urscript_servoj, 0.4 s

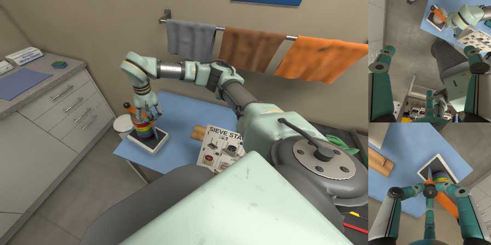R joints 77 28 -74 99 -145 126 159, 502 -120 1068, 0 0 -100, 70 71 0, 25, tips 0 -20 146, 19 11 146, -18 11 146. L joints 146 -3 -133 33 -98 162 -133, 479 69 1532, 0 0 -100, 0 -100 0, 142, tips 0 82 147, 71 -41 147, -71 -41 147. Torso joints 503. Base. Head -32 52. Camera 92 -41 1531, 52 -33 -79, -53 -85 0
servoj([1.3360, 0.4930, -1.2890, 1.7361, -2.5308, 2.2013, 2.7685]) # right
rq_move(209) # right
set_thumb([0.000, -0.020, 0.146]) # right
set_index([0.019, 0.011, 0.146]) # right
set_middle([-0.018, 0.011, 0.146]) # right
servoj([2.5449, -0.0530, -2.3230, 0.5741, -1.7151, 2.8318, -2.3180]) # left
rq_move(0) # left
set_thumb([0.000, 0.082, 0.147]) # left
set_index([0.071, -0.041, 0.147]) # left
set_middle([-0.071, -0.041, 0.147]) # left
set_torso([0.503])
set_base([0.000, 0.000, 0.0000])
set_head([-0.5579, 0.9076])

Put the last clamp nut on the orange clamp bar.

servoj([1.3346, 0.4932, -1.2851, 1.7386, -2.5359, 2.2084, 2.7934]) # right
rq_move(207) # right
set_thumb([0.000, -0.021, 0.146]) # right
set_index([0.020, 0.012, 0.146]) # right
set_middle([-0.019, 0.011, 0.146]) # right
servoj([2.5455, -0.0523, -2.3210, 0.5761, -1.7147, 2.8300, -2.3149]) # left
set_base([0.000, 0.000, 0.0002])
